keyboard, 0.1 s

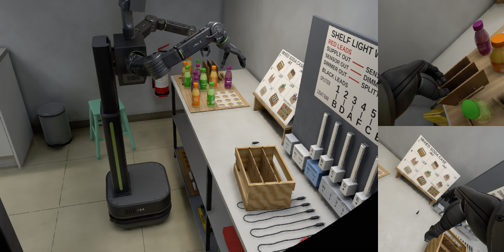R 199 555 1445, 0 100 0, 98 0 21, 81, tips 13 -10 103, 18 89 104, 3 90 105, -11 90 102, -24 88 86. L 111 806 2314, 0 100 0, -98 0 -21, 15, tips 13 -26 105, 20 -53 105, 6 -53 105, -9 -34 56, -18 -32 50. Base. Camera 1806, 0 52 85, 100 1 0

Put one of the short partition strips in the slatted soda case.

R> w1 L> d1 f7 x1
